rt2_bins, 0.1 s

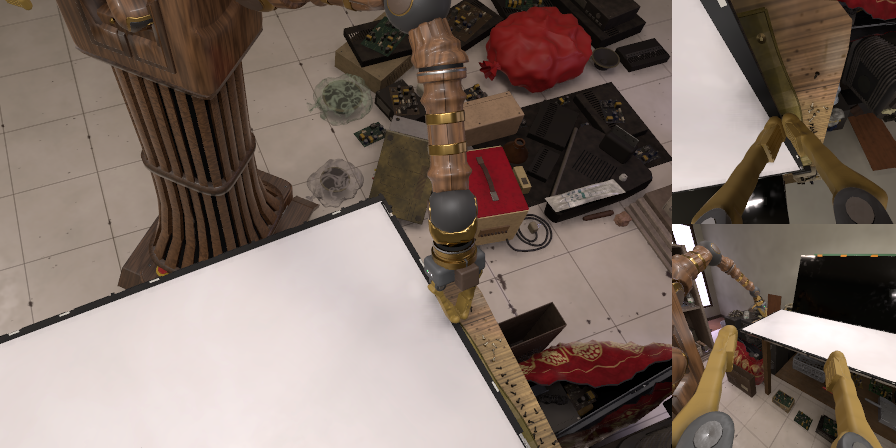R 331 -70 319, 21 98 -7, 95 -22 -22, 100. L 356 751 61, 29 32 -90, -75 66 0, 0. Camera 837 701 1033, -49 -18 -86, -41 91 4

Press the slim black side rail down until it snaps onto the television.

0 128 128 128 128 128 128 0 128 128 133 128 128 128 255
